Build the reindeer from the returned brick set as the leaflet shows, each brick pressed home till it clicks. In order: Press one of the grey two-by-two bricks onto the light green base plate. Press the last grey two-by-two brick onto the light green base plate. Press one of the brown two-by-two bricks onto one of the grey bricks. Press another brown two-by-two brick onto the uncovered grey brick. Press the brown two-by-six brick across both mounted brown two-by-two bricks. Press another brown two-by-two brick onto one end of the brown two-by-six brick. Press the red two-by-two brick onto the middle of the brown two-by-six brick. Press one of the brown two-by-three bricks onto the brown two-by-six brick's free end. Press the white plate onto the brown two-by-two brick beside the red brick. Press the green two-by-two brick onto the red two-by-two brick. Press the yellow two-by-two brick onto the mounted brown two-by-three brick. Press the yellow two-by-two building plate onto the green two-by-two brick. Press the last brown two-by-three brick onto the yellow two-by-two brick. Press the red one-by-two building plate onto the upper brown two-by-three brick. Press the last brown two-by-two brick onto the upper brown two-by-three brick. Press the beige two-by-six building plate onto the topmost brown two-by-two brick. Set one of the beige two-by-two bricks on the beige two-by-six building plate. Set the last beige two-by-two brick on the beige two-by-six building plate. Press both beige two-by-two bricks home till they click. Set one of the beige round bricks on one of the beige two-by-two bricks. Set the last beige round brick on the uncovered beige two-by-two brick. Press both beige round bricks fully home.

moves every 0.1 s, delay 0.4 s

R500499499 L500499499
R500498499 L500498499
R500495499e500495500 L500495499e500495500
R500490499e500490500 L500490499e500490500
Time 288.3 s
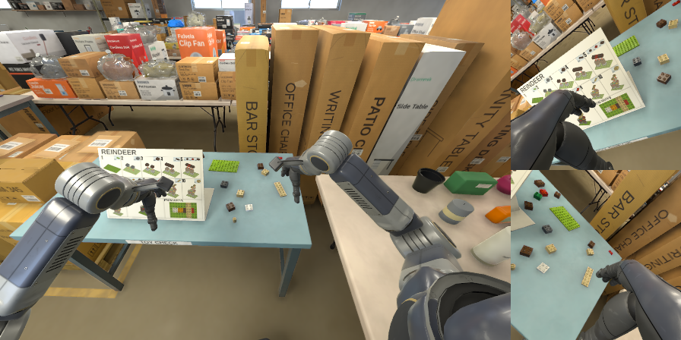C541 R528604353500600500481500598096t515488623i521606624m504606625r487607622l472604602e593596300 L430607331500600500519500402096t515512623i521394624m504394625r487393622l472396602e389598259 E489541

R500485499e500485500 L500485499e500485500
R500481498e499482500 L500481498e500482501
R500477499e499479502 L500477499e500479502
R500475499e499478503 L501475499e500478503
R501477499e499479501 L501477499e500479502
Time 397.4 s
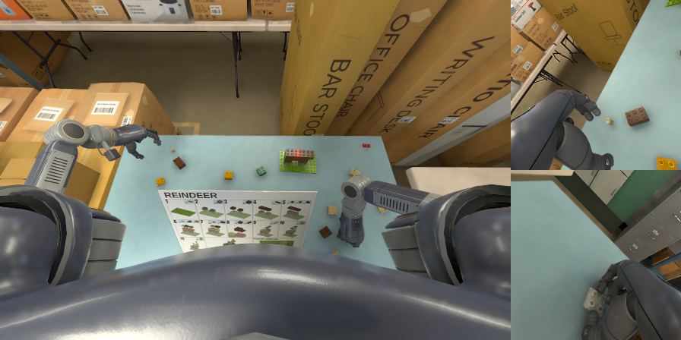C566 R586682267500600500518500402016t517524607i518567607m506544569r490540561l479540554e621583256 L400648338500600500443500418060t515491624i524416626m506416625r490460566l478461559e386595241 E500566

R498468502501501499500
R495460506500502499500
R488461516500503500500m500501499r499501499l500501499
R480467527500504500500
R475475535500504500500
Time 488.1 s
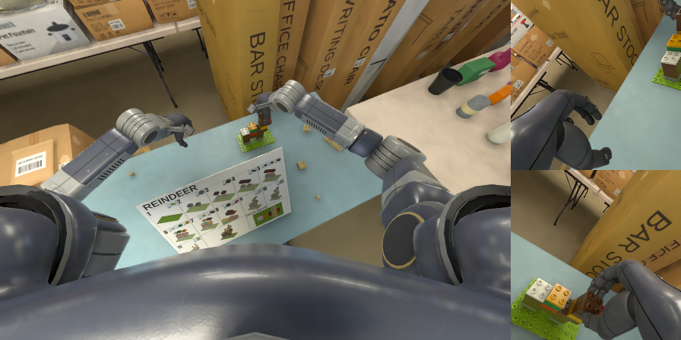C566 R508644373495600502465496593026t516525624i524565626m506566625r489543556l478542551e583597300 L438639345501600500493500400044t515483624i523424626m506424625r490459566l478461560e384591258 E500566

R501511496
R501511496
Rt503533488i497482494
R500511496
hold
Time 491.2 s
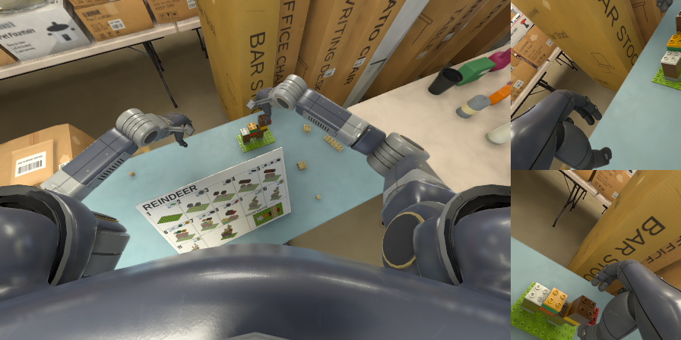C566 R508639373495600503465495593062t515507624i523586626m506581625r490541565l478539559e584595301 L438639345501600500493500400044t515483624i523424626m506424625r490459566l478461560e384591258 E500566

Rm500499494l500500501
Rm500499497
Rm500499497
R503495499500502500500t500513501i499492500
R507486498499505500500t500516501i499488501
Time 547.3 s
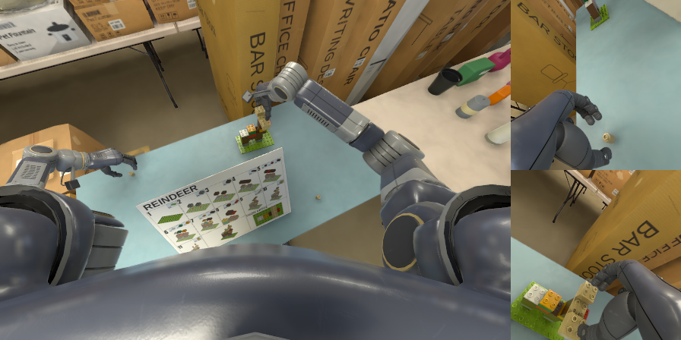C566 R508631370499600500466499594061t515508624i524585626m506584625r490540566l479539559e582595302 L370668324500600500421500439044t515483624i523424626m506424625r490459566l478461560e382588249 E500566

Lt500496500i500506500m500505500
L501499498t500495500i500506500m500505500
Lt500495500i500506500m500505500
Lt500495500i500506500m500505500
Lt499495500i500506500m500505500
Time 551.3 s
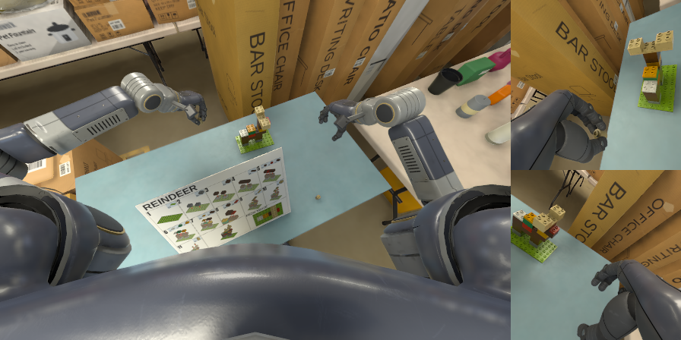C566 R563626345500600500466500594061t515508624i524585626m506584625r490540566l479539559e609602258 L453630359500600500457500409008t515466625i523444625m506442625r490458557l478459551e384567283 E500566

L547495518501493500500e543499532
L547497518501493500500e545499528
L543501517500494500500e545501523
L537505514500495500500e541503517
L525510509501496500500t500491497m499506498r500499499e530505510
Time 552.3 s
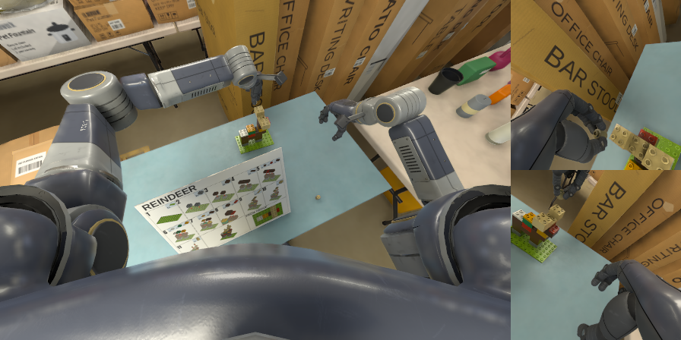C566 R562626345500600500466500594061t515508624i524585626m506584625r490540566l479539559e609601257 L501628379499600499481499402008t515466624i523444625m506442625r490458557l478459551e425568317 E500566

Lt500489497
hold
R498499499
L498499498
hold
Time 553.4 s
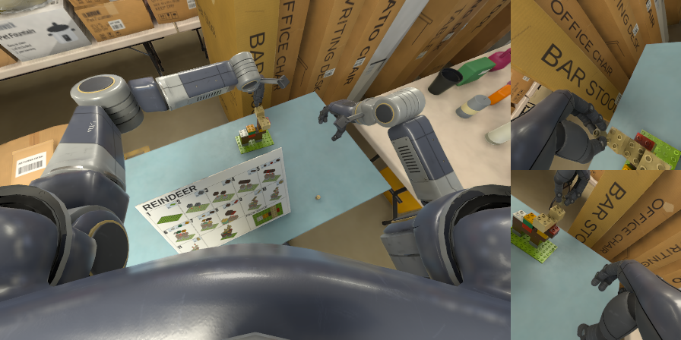C566 R562626345500600500466500594061t515508624i524585626m506584625r490540566l479539559e609602258 L502630380500600499482500402007t515465624i524445625m506442625r490457556l478459551e427570317 E500566

L500500496502500502500
hold
hold
hold
hold
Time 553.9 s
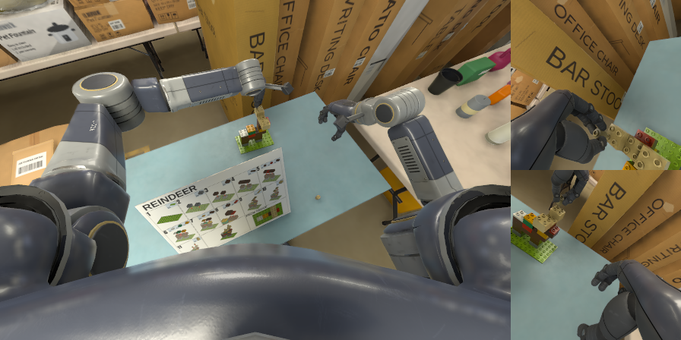C566 R562626345500600500466500594061t515508624i524585626m506584625r490540566l479539559e609602258 L502630378494600505483504401007t515465624i524445625m506442625r490457556l478459551e428569317 E500566

L499501498501500499500
L498503498502500498500
L498503498
L499502499
L499502499
L499502499
L499502499
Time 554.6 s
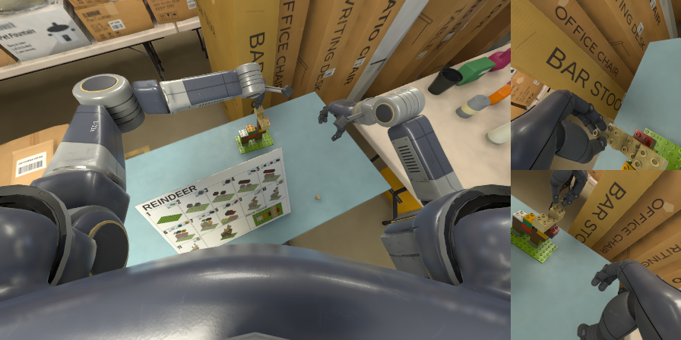C566 R562626345500600500466500594061t515508624i524585626m506584625r490540566l479539559e609602258 L502631377495600507483506402007t515465624i524445625m506442625r490457556l478459551e427570317 E500566

L499502499
hold
hold
L499502498
L499503498
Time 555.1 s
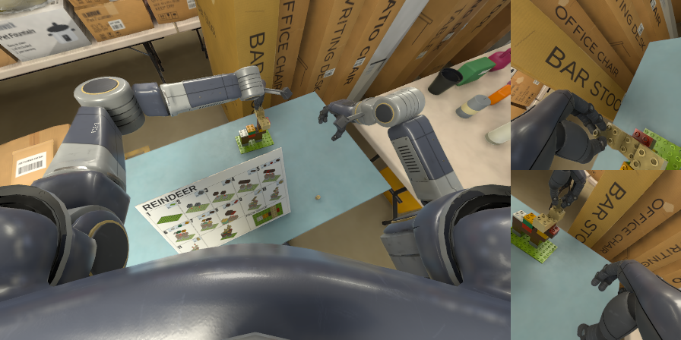C566 R562626345500600500466500594061t515508624i524585626m506584625r490540566l479539559e609602258 L502632377495600507483506402007t515465624i524445625m506442625r490457556l478459551e427571317 E500566

L499504498
hold
hold
hold
Li498505499m500508497
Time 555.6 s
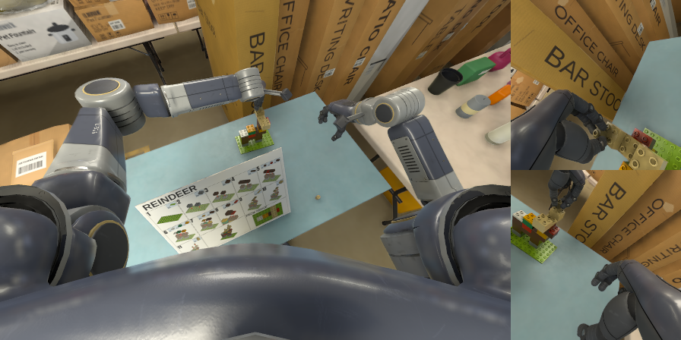C566 R562626345500600500466500594061t515508624i524585626m506584625r490540566l479539559e609602258 L502633377495600507483506402007t515465624i524445625m506442625r490457556l478459551e427572316 E500566

hold
L499500499
hold
hold
L499500498t500495499i499502499m500504499
L499499498t500499500i500499500m500500501
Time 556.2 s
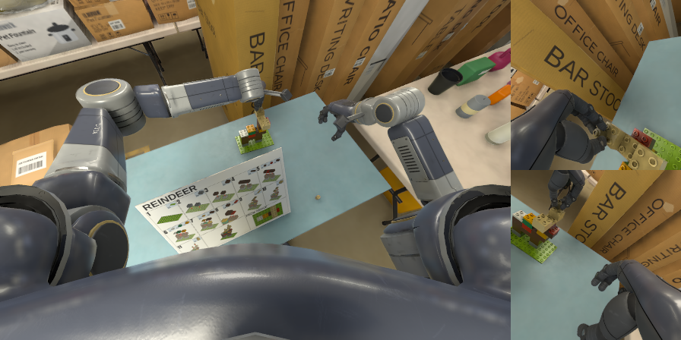C566 R562626345500600500466500594061t515508624i524585626m506584625r490540566l479539559e609602258 L502634377495600507483506402007t515465624i524445626m506442625r490457556l478459551e427572316 E500566

Lt500501500i500498500m500498500
R501499499 L499498499t500503500i500497500m500497500
R507497497 L499490499t500504500i500496500m500496499
R516494495 L500480498t500508500i500490500m500493500r500501502l500501501e499488503
R528491493 L507475489500499500500t500515500i500482500m500485500r500501504l500501504
R538489491 L515476478500497500500t500512500l500501503
R545490490e508490480 L524487467499496499500r500501506l501501505
R547493489e508490479 L530499461499496499500l501501504
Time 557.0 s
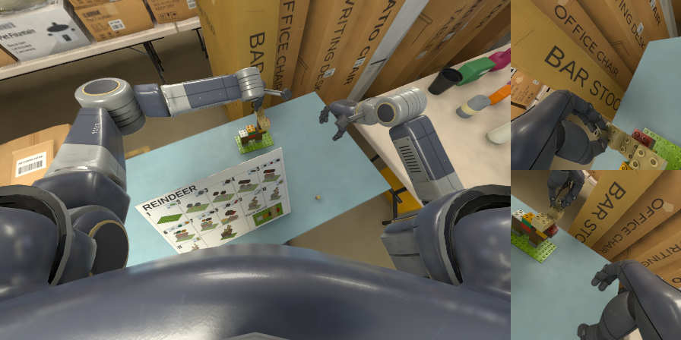C566 R564625345500600500466500594061t515508624i524585626m506584625r490540566l479539559e609601257 L502632377495600507483506402014t515468624i524442626m506438626r490457556l478459551e427571316 E500566

R545497490 L531507459499496500500r500501505l501501504
R539499491 L531511458499497500500r500500502e531507503
R529500494 L530512459499497499500m500501500r500500502e532508501
R518500495 L530512459499496499500l500500501e534511499
R508500497 L530513459499496499500e537511497
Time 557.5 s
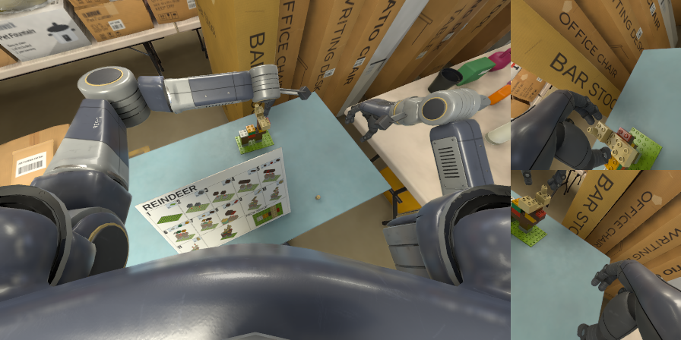C566 R582621341500600500466500594061t515508624i524585626m506584625r490540566l479539559e613598247 L510623366496600506488506401043t515482624i524424626m506424626r490459562l478460556e433568319 E500566

L530514459499496499500e538512494
L529515460499496499500e539512491
L529516460499496499500e539513488
L529516460499496499500e540513485
L529517460499497499500e540511483
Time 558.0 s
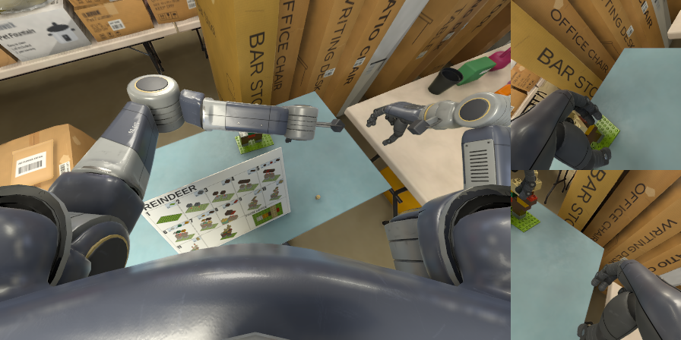C566 R599621338500600500466500594061t515508624i524585626m506584625r490540566l479539559e614596242 L530630341497600504495504400044t515482624i524424626m506424626r490460566l478461560e452572319 E500566

L529519461499497499500e539511480
L528521462499496499500e538512476
L525526464499496499500e535513473
L523531468500496499500e531514471
R499499499 L517536475500497499500e524515472
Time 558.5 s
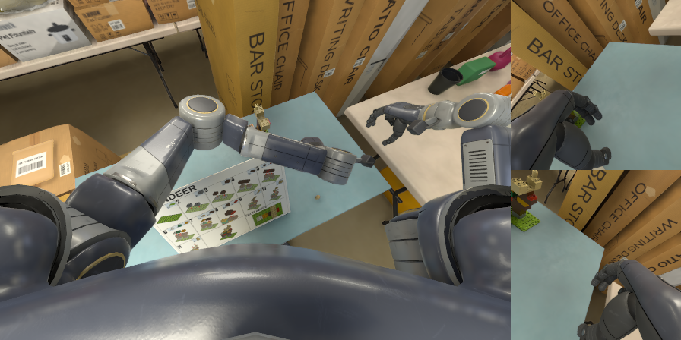C566 R599621338500600500466500594061t515508624i524585626m506584625r490540566l479539559e613596242 L547640319498600502503502400044t515482624i524424626m506424626r490459566l478461560e473579312 E500566

L511539483499497499500e516515475
L505534491499497498500e511513481
L501525496
L500513499500499499500
hold
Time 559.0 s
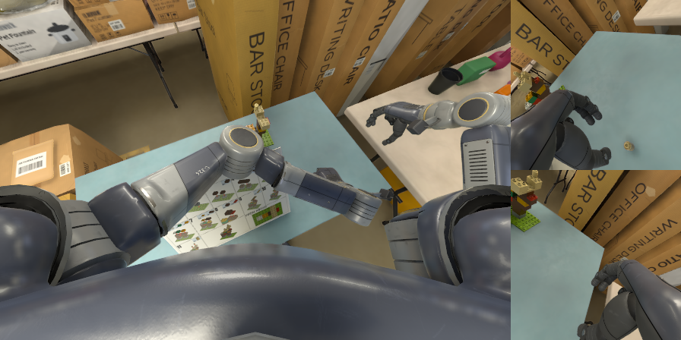C566 R599621338500600500466500594061t515508624i524585626m506584625r490540566l479539559e613596242 L560656302498600501510501401044t515482624i524424626m506424626r490459566l478461560e491587297 E500566

L499499499
hold
L499500499t500496500i500505500m500505500
L499507499t500495500i500506500m500506500
L500514498t500495500i500506500m500506500
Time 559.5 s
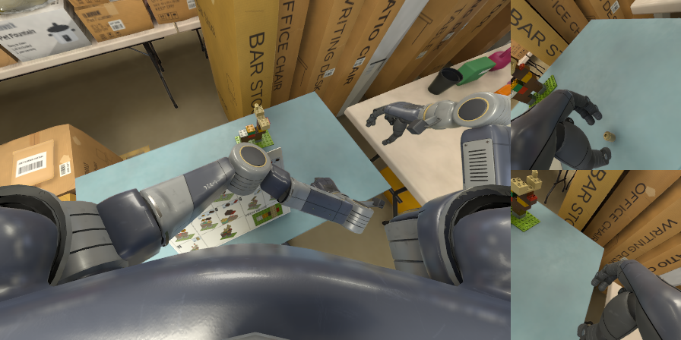C566 R599621338500600500466500594061t515508624i524585626m506584625r490540566l479539559e613596242 L562668299500600500514500401044t515482624i524424626m506424626r490459566l478461560e494591291 E500566

L500515497t500495500i500506500m500506500
L499513498t500496500i500506500m500506500
L499507499t500496500i500506500m500506500
Lt500495500i500506500m500506500
Lt500495500i500506500m500506500
Lt500495500i500507500m500506500
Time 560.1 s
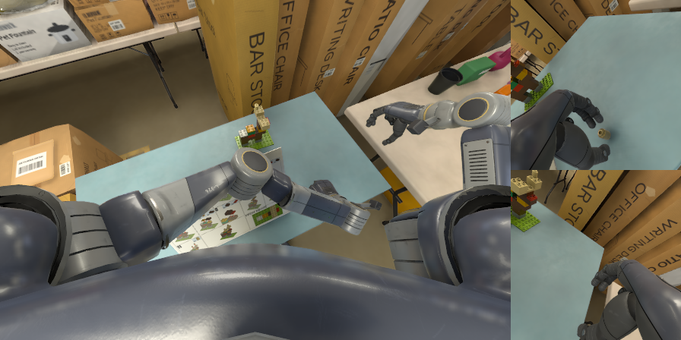C566 R599621338500600500466500594061t515508624i524585626m506584625r490540566l479539559e613596242 L562673299500600500514500401031t515477624i524431626m506431626r490459566l478461560e495593289 E500566

Lt500495500i500507500m500506500
Lt500495500i500507500m500506500
Lt500497500i500507499m500506499
Lt500496499i499503499m500502499
Lt501491497i498503498m500503497r500500498l501500499
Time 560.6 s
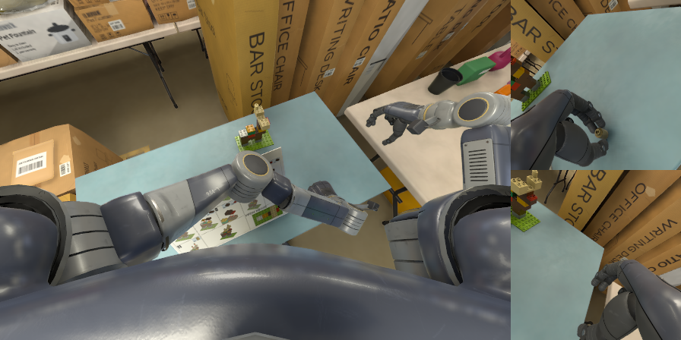C566 R599621338500600500466500594061t515508624i524585626m506584625r490540566l479539559e613596242 L562675299500600500514500401015t515470625i524440626m506441626r490459566l478461560e495594288 E500566

L499500499t502486496i498504498m500504497r500500497l501500497
Li499506498m499505497
Li499507497r500500497l501500497
Lr500500497l501500497
hold
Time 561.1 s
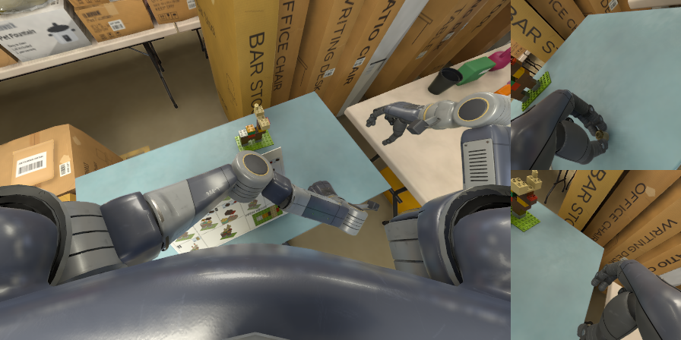C566 R599621338500600500466500594061t515508624i524585626m506584625r490540566l479539559e613596242 L562675299500600500514500401009t515469625i524445626m506445626r490459566l479461560e495594288 E500566

L499498499r500500497l500500498
L499490499t501489496l500500498
L499480500
L498470501r500499497l500499498e498488513
L496462502500499500500e497484517
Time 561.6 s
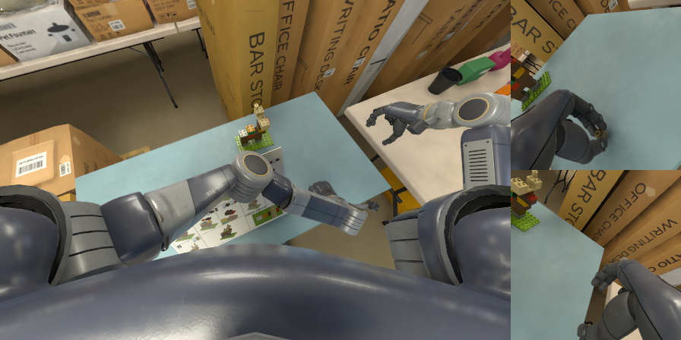C566 R599621338500600500466500594061t515508624i524585626m506584625r490540566l479539559e613596242 L562675299500600500514500401007t515467624i525445625m506445625r490460561l479461555e495594288 E500566

L493457506500498500500
L488456511500497500500
L482459518500497500500t501489497r500499499l500499499
L477465524500497501500e479486524
L473471529500497501500e475487523
